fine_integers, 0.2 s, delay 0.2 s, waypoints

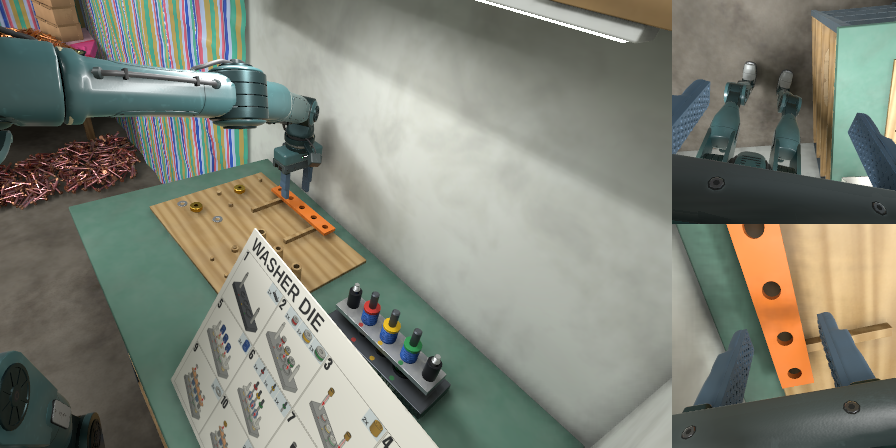R 380 -678 69, 0 1 -100, -36 93 0, 52. L 457 -15 438, 0 0 -100, 0 -100 0, 110. Base. Camera -429 -430 637, 72 -33 -62, -33 -94 12
38015,-67842,6941,-5798,30844,72,5178,45719,-1506,43807,31408,22,2,11000,0,0,0

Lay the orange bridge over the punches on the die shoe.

38078,-68261,6478,-6065,30795,-36,5178,45699,-1486,43846,31410,22,-9,11000,-53,-21,-4
